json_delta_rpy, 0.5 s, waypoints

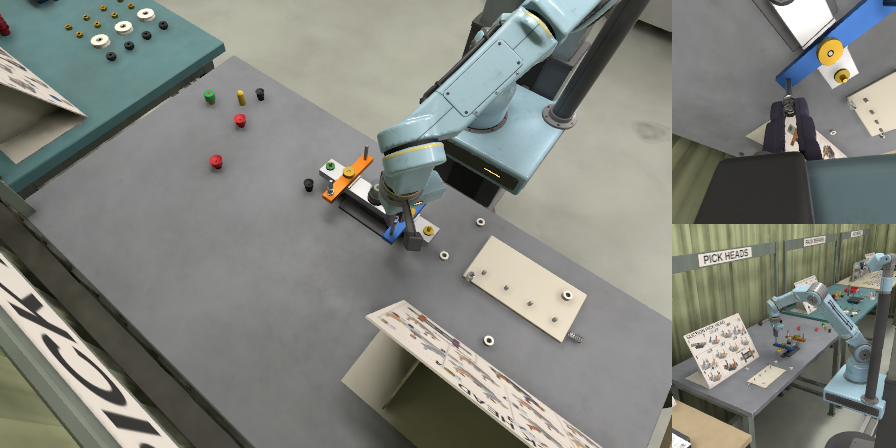R 583 68 135, 0 -1 -100, -87 50 0, 11. Base. Camera 951 228 775, -40 -31 -86, -63 78 1

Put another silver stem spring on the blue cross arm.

{"arm": {"position": {"x": -1.1, "y": 0.1, "z": -36.8}, "grip": 0.00}, "base": {"forward": 0.0, "left": 0.1, "turn_left": 0.0}}
